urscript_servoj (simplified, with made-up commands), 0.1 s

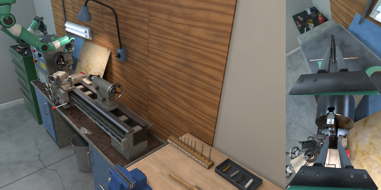R joints 3 36 70 -149 103 -81, 447 -104 265, 4 50 -86, 100 -8 0, 30. L joints 6 33 102 145 96 32, 487 391 419, 44 63 -64, 81 -58 -1, 15. Torso joints 635. Base. Camera -481 -2043 919, 62 64 -45, 71 -70 0
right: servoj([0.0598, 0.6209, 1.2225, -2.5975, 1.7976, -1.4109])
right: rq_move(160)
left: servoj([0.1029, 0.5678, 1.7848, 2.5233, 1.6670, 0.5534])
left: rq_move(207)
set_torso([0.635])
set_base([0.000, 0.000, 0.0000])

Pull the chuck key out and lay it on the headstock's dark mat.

right: servoj([0.0485, 0.6164, 1.1990, -2.6021, 1.7655, -1.4165])
left: servoj([0.1462, 0.6059, 1.6785, 2.5484, 1.5992, 0.5812])
left: rq_move(255)
